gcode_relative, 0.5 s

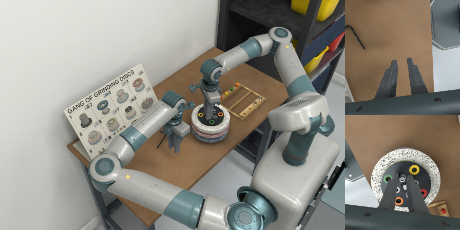R 505 -207 131, 1 0 -100, 84 -55 0, 19. L 493 39 147, 0 0 -100, -100 7 0, 22. Base. Camera -75 694 1275, 45 -51 -73, -77 -64 -2

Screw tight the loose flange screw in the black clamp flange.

T1 G91 G1 X-0.1 Y-0.2 Z-0.1 A0.1 B0.1 C-11.8 S0.4
